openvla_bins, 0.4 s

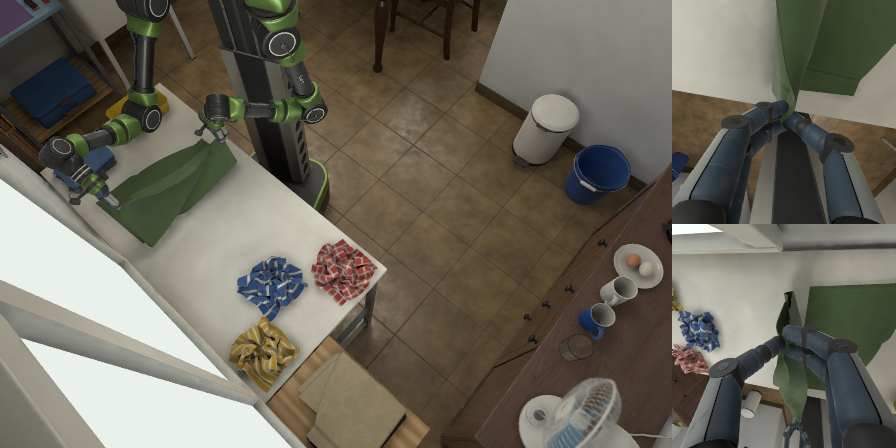R -706 -58 1472, 20 52 83, -78 -42 46, 0, tips 0 -6 141, 12 7 144, -12 8 144. L -436 -324 1709, 3 42 91, -80 -53 27, 0, tips 0 8 146, 12 -4 147, -12 -3 147. Base. Camera 1827, -3 -42 -91

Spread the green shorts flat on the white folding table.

128 128 128 128 128 128 0 128 128 128 128 128 128 128 128 128 128 128 128 128 128 128 0 128 128 128 128 128 128 128 128 128 128 128 128
